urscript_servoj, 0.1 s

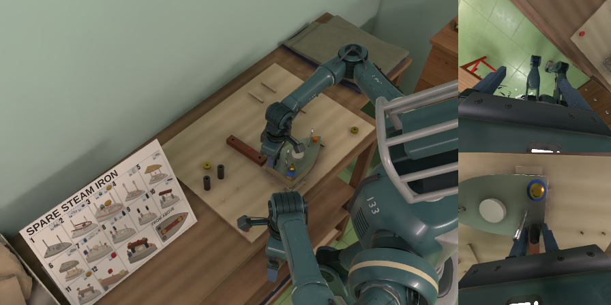R joints 85 55 -93 116 -96 86 -106, 403 -218 75, 0 -1 -100, 21 98 -1, 29. L joints -27 132 53 130 -51 79 -115, 299 186 266, 0 0 -100, 0 -100 0, 110. Torso joints 352. Base. Camera 245 739 1361, 18 -58 -79, -95 -31 0
servoj([1.4840, 0.9545, -1.6162, 2.0293, -1.6697, 1.4966, -1.8480]) # right
rq_move(188) # right
servoj([-0.4695, 2.3015, 0.9301, 2.2767, -0.8847, 1.3827, -2.0058]) # left
rq_move(0) # left
set_torso([0.352])
set_base([0.000, 0.000, 0.0000])

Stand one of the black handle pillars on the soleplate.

servoj([1.5146, 0.9581, -1.5923, 2.0365, -1.6322, 1.5328, -1.8479]) # right
